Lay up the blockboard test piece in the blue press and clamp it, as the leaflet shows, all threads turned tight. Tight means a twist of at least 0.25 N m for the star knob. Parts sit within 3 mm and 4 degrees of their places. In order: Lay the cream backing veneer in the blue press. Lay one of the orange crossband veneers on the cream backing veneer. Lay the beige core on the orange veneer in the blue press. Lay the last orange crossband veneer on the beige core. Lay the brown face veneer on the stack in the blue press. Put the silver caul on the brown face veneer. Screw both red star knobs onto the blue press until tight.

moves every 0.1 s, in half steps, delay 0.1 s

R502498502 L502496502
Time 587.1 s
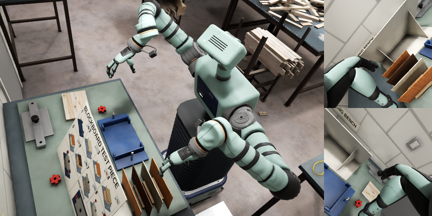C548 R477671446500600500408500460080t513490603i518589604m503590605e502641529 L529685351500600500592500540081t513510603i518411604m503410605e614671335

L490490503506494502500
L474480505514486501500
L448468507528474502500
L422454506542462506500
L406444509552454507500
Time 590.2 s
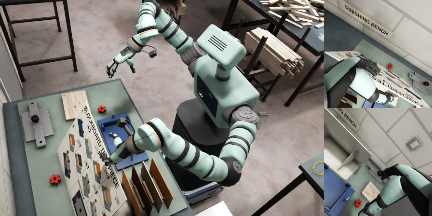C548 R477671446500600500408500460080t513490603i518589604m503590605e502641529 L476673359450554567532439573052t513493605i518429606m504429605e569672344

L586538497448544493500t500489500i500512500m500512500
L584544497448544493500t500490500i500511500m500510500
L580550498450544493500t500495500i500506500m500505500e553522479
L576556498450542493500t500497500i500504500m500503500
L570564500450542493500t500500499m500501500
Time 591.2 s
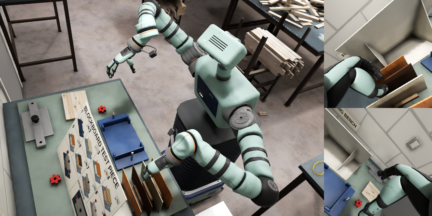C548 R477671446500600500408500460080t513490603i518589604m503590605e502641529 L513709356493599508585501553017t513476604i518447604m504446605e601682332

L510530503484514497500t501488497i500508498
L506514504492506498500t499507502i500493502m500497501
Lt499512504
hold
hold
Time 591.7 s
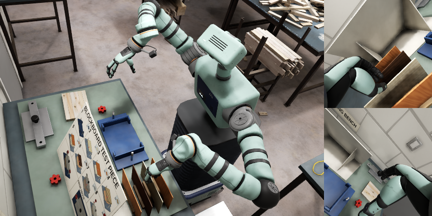C548 R477671446500600500408500460080t513490603i518589604m503590605e502641529 L515715355496600498589505544015t513473604i518447605m504446605e603684332

hold
hold
L502514502498500500500
L502530502
L502536502
L502532500500500502500
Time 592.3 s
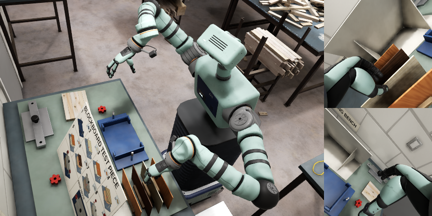C548 R477671446500600500408500460080t513490603i518589604m503590605e502641529 L515719355496600497589505544019t513477605i517445605m504445605e603686332

L502518502
hold
hold
L500496502t500497500i500503500m500502500
Lt500494500i500505500m500504500
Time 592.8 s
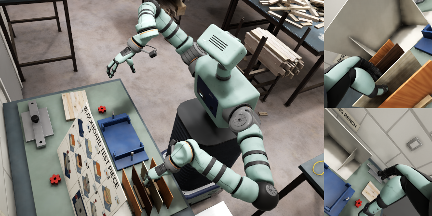C548 R477671446500600500408500460080t513490603i518589604m503590605e502641529 L515724355495600497589506544019t513476605i517445605m504445605e604688332

Li500506500m500504500
Lt500495500i500506500m500504500
L502496502t500495500i500506500m500504500
Lt500495500i500506500m500504500
Lt500495500i500506500m500505500
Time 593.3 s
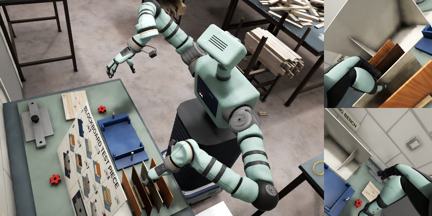C548 R477671446500600500408500460080t513490603i518589604m503590605e502641529 L515724355495600497589506544006t513470605i517452606m504450605e604688332

Lt500495499m500505500
Lt500500499i500502499m500505500
Lt500496499i500505499m500500499
Lt501489496i499508497m500501498
Lt502482494i499511496m500502498
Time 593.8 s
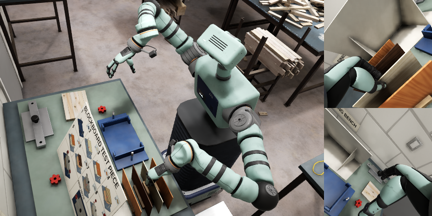C548 R477671446500600500408500460080t513490603i518589604m503590605e502641529 L515724355495600497589506544000t513468605i518456606m504456605e604688332

Lt502481493i499512495m500504498
Lt502483493
Li498513494
hold
hold
L502474502
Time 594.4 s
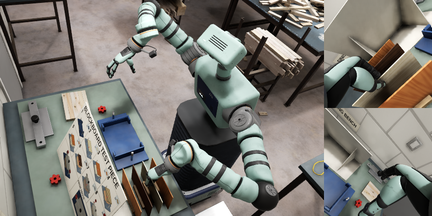C548 R477671446500600500408500460080t513490603i518589604m503590605e502641529 L515724355495600497589506544000t513465604i516456606m503455605e604688332

L502450502
L502422502
L500400502
L500390504
L502390504498504498500
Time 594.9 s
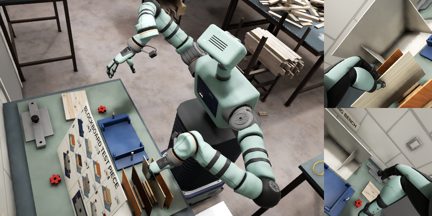C548 R477671446500600500408500460080t513490603i518589604m503590605e502641529 L515708355495600497589506544000t511466604i514456605m503455604e603681332

L502388504488516495500
L502388504477532489500
L504404506463552482500
L508424508451568477500e453488511
L511450511446574473500
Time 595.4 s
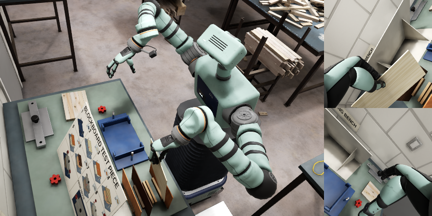C548 R477671446500600500408500460080t513490603i518589604m503590605e502641529 L515679355501598481598503520000t511466604i514456605m503455604e594671335

L509474516446574473500
L506498530447574475500
L501518546446576473500
L492536569448574473500
L481550589449572475500e423530522
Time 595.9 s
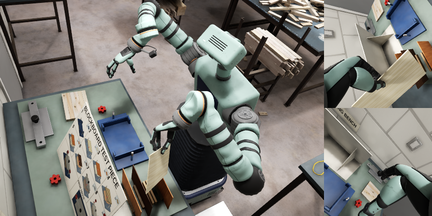C548 R477671446500600500408500460080t513490603i518589604m503590605e502641529 L516674360491576435585472456000t511466604i514456605m503455604e585672337

L474558602453568477500
L468560608457562476500
L466560608461556480500t503484493i502514494
L466562606465552482500
L466564604467550482500i501513495
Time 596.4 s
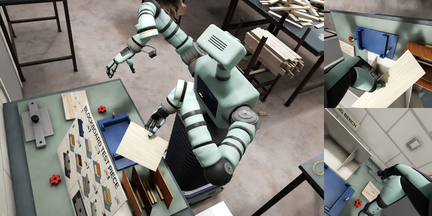C548 R476671446500600500408500460080t513490603i518589604m503590605e502641529 L507689387459548422538432438000t511466604i516456606m503455604e562677347

L466566602467550484500i497508497
L467572598467552482500i496505498e436540570
L469578588465554480500e448546567
L476584571461558480500t504483493i497509496e463560554
L483586553461558480500
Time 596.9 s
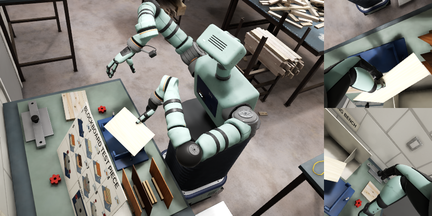C548 R476671446500600500408500460080t513490603i518589604m503590605e502641529 L496709415430533436496410457000t511466604i519457606m503454605e542686367

L490566533469546486500
L497544518479532489500t504484494i499512496
L500520506490516495500
hold
hold
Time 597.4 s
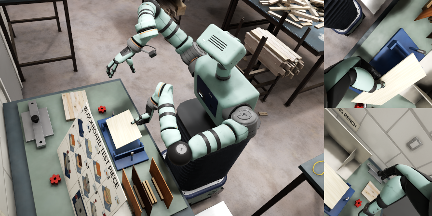C548 R476671446500600500408500460080t513490603i518589604m503590605e502641529 L492725424414529458474404487000t511466604i517457606m503454605e539699374

hold
hold
hold
L502498498
hold
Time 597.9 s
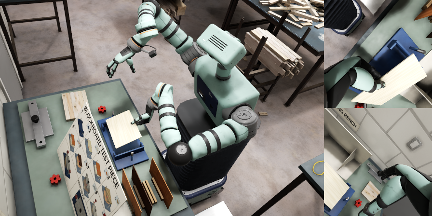C548 R476671446500600500408500460080t513490603i518589604m503590605e502641529 L493725424414529458474404487000t511466604i517457606m503454605e539700374

Lt505483493
hold
hold
L502502498508494508500
L500510496515490513500
L500522496511490511500
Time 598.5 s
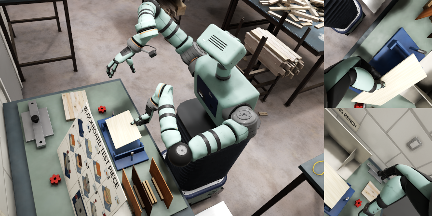C548 R476671446500600500408500460080t513490603i518589604m503590605e502641529 L492726424414528457476404484000t511466604i517457606m503454605e540701373

L502528498506494508500e510548501
L502528500
L502524500
L502522500t506483494i500512495
L502522500
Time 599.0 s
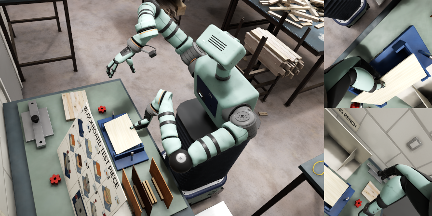C548 R476671446500600500408500460080t513490603i518589604m503590605e502641529 L492733423415526454483404478000t511466604i517457606m503454605e542711373

L502524500
L502522500t504487495i499508496m500504498
L504516500504500492500t501496498i499503499m500501499
L502508500507500484500t500501500i499500500m500499500
L502504500511500477500t500501500i500499500
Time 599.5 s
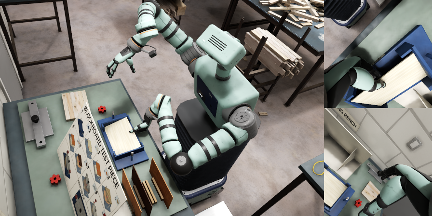C548 R476671446500600500408500460080t513490603i518589604m503590605e502641529 L492740423416529455480405477000t512466605i517456606m503454605e544716373

L502502500513500475500t500502500i500499500m500498500
L504502502513500477500t500502500i500497500m500496500
L508500502511500481500t501505499i500493499m500492500
L514500505505500490500t501506500i500492500m500490501e502504502
L523498509i500494500m500488502
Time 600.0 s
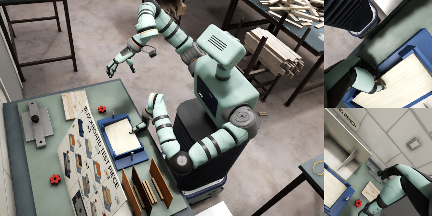C548 R476671446500600500408500460080t513490603i518589604m503590605e502641529 L492742423423549459463413468003t511470605i517454606m503454604e544714372

L527496511t501502500m500487503
L527494513m501487503
L523484511
L521478509i501500500m500499501
L514484505m500506500
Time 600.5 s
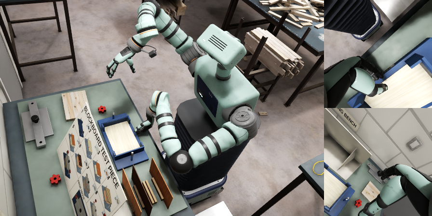C548 R476671446500600500408500460080t513490603i518589604m503590605e502641529 L498741426424551459460415466018t512474604i517447606m504440606e543711372

Lm499508499
hold
hold
L506474502
L512448503502496500500t500503500i500497499m500498500
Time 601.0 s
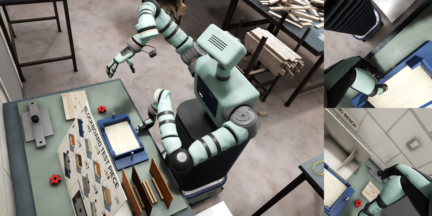C548 R476671446500600500408500460080t513490603i518589604m503590605e502641529 L500739427425551459460415466014t513474604i518448606m503447605e542709372

L516424501510478505500e490436495
L518410495523458511500t500502500i500498500
L517414477535438516500
L516424455543422520500
L518430433547414521500e549452435
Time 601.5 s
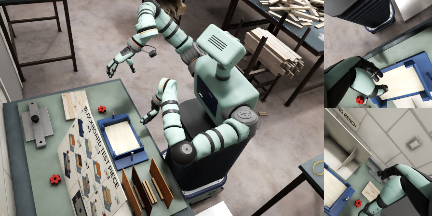C548 R476671446500600500408500460080t513490603i518589604m503590605e502641529 L504720425435554446480420444019t512476604i518445605m503445605e541690368

L523434415547414521500e568462422
L529440400545414522500e586466417
L530444394545414522500e600472418
L532452388547414521500e612482426
L534462384545414522500e621490435
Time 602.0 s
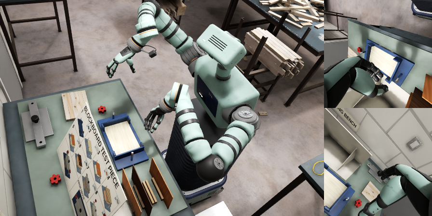C548 R476671446500600500408500460080t513490603i518589604m503590605e502641529 L510705403469570436545451425019t512476604i518445606m503445605e562678347

L534476386545416520500
L532492392545416520500
L529508402545414522500
L525526416543414522500
L522546435543418520500
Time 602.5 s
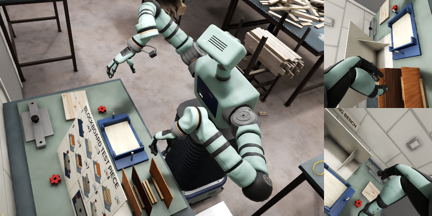C548 R477671446500600500408500460080t513490603i518589604m503590605e502641529 L519700373498592461596491474019t512476604i518445606m503445605e597676334

L516556455539426518500
L511550473529444514500
L505536488519464509500
L504518496508482506500
L502502502502494502500
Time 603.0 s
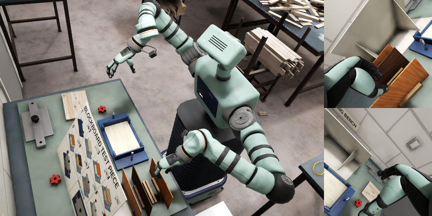C548 R477671446500600500408500460080t513490603i518589604m503590605e502641529 L524713360497600495592505539019t512476604i518445606m503445605e612676333

hold
hold
hold
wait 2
L500498504
hold
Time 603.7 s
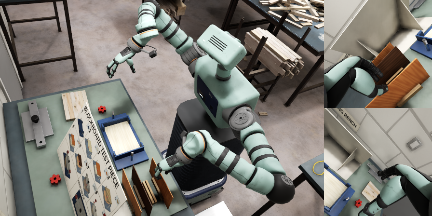C548 R477671446500600500408500460080t513490603i518589604m503590605e502641529 L524715360496600497590505544019t512476604i518445606m503445605e612676333

hold
hold
L502514502
L502530502
L502536502
L502532502
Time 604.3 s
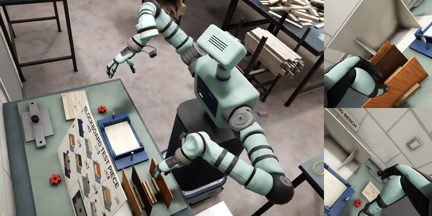C548 R477671446500600500408500460080t513490603i518589604m503590605e502641529 L524718360496600497590505544019t512476604i518445606m503445605e612677333

L502518502
hold
hold
Lt500497500i500504500m500503500
L500496502t500495500i500506500m500505500
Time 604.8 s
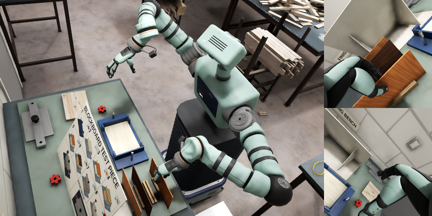C548 R477671446500600500408500460080t513490603i518589604m503590605e502641529 L524723360496600497590505544019t512476604i518445606m503445605e611679333

Li500506500
Lt500495500i500506500m500505500
Lt500496500i500506500m500505500
Lt500496500i500506500m500505500
Lt500496500i500505499m500505500
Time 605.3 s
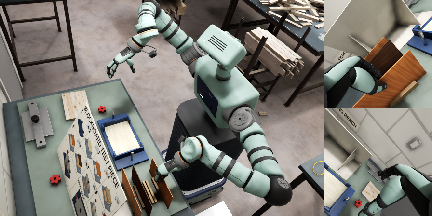C548 R477671446500600500408500460080t513490603i518589604m503590605e502641529 L524723360496600497590505544004t513470604i518454606m503452605e611679333

Lt500496500m500505500
Lt500497499i499504498m500501499
Lt501491496i499507497m501502498
Lt502485494i498511496m501503497
Lt502484494i499511496m501504498
Lm500504498
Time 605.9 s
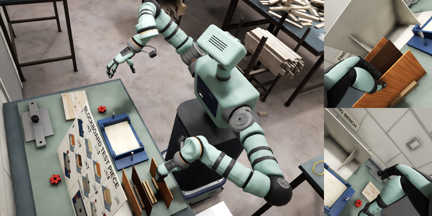C548 R477671446500600500408500460080t513490603i518589604m503590605e502641529 L524723360496600497590505544000t513468604i518457605m504456605e611679333

Li499512495
hold
hold
L502474502
L502446502
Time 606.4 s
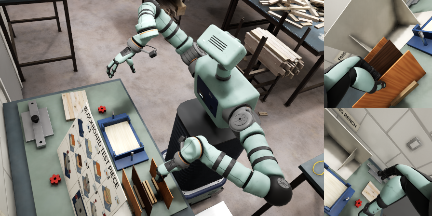C548 R477671446500600500408500460080t513490603i518589604m503590605e502641529 L524723360496600497590505544000t512467604i515457605m503456604e611679333

L502418502
L500398502
L500388502
L502390504498504498500
L502412504483526491500
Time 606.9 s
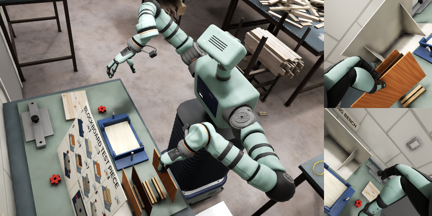C548 R477671446500600500408500460080t513490603i518589604m503590605e502641529 L524701360495600497590505544000t512467604i515457605m503456604e610673334

L500440504465548484500
L500470504453564479500
L502494504449574475500
L501508510446578473500
L497514520444578473500
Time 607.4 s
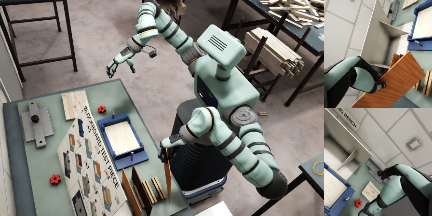C548 R476671446500600500408500460080t513490603i518589604m503590605e502641529 L524687359502595470600499504000t512467604i515457605m503456604e603671334

L490518537444576473500
L481522557446576473500
L468528582448576473500
L457534600448574473500t502485494i502512495m500503499e376526533
L452536613451570477500
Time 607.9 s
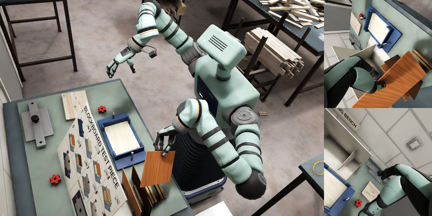C548 R477671446500600500408500460080t513490603i518589604m503590605e502641529 L519693371481565427569456443000t512467604i515457605m503456604e585676336

L450536617457564478500
L452538615461560480500i498507497
L452544613461558482500i497505498e396536582
L454552609461558480500e407552587
L455560601459560478500t504485494i498508497e425566586
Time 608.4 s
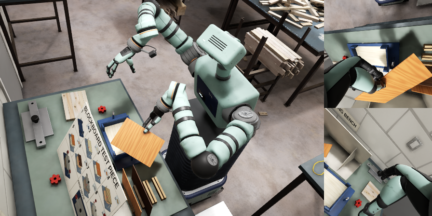C548 R476671446500600500408500460080t513490603i518589604m503590605e502641529 L503704402445540427518420443000t511467604i519458605m503455605e552680355

L463570584457564478500e448574573
L474574568459564478500e469570554
L486562539467552484500e488562531
L495542516477534489500
L500520504490516495500
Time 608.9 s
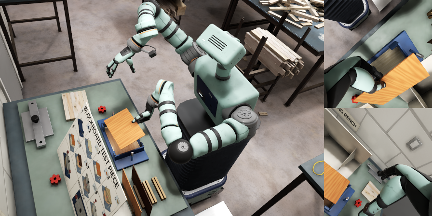C548 R476671446500600500408500460080t513490603i518589604m503590605e502641529 L493722424417529453477405481000t512467604i519458606m503455605e539696373

hold
hold
hold
hold
L504498498
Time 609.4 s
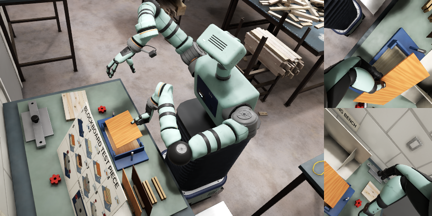C548 R476671446500600500408500460080t513490603i518589604m503590605e502641529 L492725425414529458474404487000t512467604i519458606m503455605e539699374

L504498496
hold
hold
hold
L502502498508500508500t505485494m500505497
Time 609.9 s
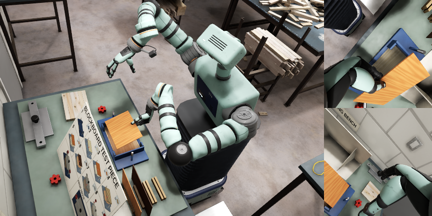C548 R476671446500600500408500460080t513490603i518589604m503590605e502641529 L493725424414529458474404487000t512467604i519458606m503455605e539699373

L502510496517498513500
L502520496517496513500
L502528496511498509500
L502528498e516548497
L502524500502500502500
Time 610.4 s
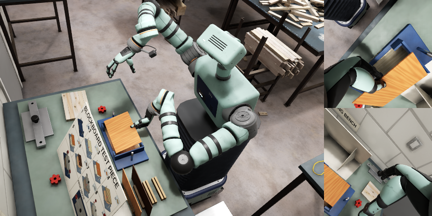C548 R476671446500600500408500460080t513490603i518589604m503590605e502641529 L492731423412527460482405476000t513467604i519458606m503456605e543710371

L502522502
L502522502
L502522500
L502522500500500498500t503488495i498507497m501503499
L502516500504500492500t501496499i499502499m500501500
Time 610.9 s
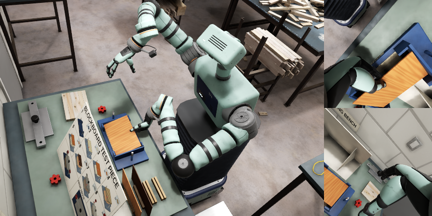C548 R476671446500600500408500460080t513490603i518589604m503590605e502641529 L492738423412527460482405475000t513467604i519458606m503456605e546717371

L502510500507500486500t500501500i500499500m500499500
L502506500511500479500t500501500
L502502500513500475500t500502500i500499501m500498500
L504502500511500477500t501502500i500498501m500498500
L508500502509500481500t501506500i500494501m500494500e500502502
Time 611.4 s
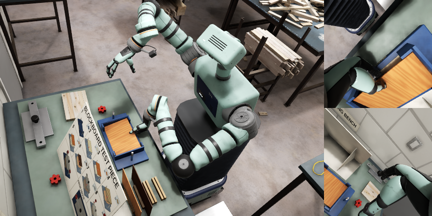C548 R476671446500600500408500460080t513490603i518589604m503590605e502641529 L492742423419545463466412468003t512469604i519455606m503454605e546717370

L516500507505500490500t501507500i499490500m500491500
L523498509t500506500m500490500
L525494511t500501500m501490501
L525492511t500498500i499498498m501489502
L523484511i500501499m501499501
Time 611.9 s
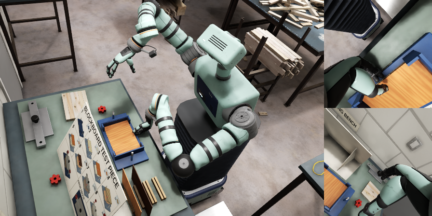C548 R476671446500600500408500460080t513490603i518589604m503590605e502641529 L497742425422551464461415465018t513476604i518446606m503445604e545715370

L521478511m500504501
L512484505
L506492502
hold
hold
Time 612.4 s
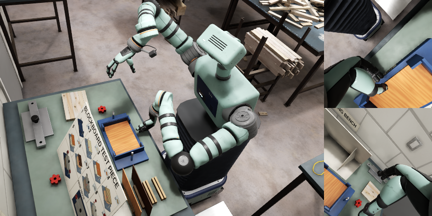C548 R476671446500600500408500460080t513490603i518589604m503590605e502641529 L500739427422551464461415465014t513474604i518448605m504447606e544711370

L506472502
L512446505
L514440507
L514446505e492458500
L510466503
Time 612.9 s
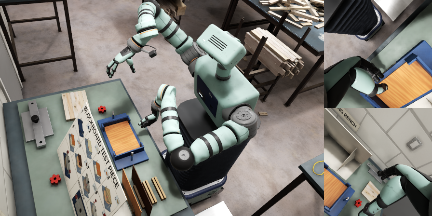C548 R476671446500600500408500460080t513490603i518589604m503590605e502641529 L502729428422551464461415465014t513474604i518448605m504447606e542702370

hold
hold
hold
hold
B502495500
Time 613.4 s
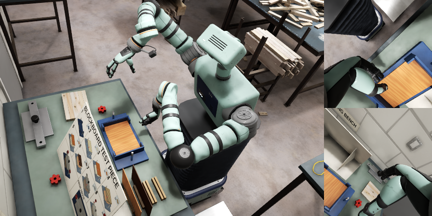C548 R476671446500600500408500460080t513490603i518589604m503590605e502641529 L503727428422551464461415465014t513474604i518448605m504447606e541698370

B505486501
B509475502
L494500508500500498500 B512466503
B515458503
B517451503
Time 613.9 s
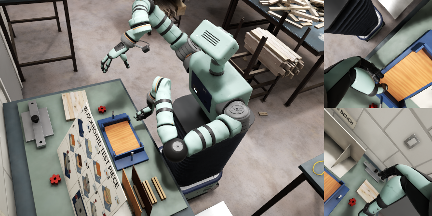C548 R468671454500600500409500460080t513490603i518589604m503590605e494641537 L494727437422552464460415464014t513474604i518448605m504447606e534699378

B519445504
B521441504
B522439504
B522438504
B521440504
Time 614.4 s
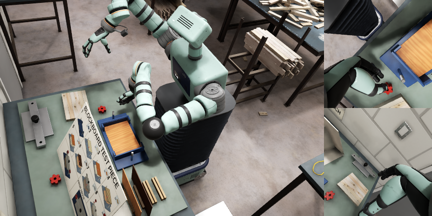C548 R445671477500600500409500458080t513490603i518589604m503590605e471641558 L471727460423552463461415464014t513474604i518448605m504447606e513699400

B520443504
B518448504
B516454504
L506496496 B514461503
B511470502
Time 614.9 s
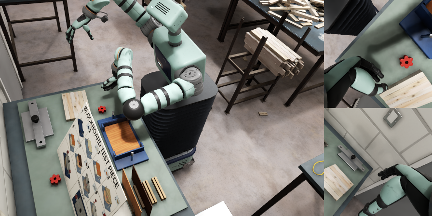C548 R424671498500600500410500457080t513490603i518589604m503590605e448641580 L450727481424552461461415463014t513474604i518448605m504447606e493699422

B507480501
B503490500
hold
hold
hold
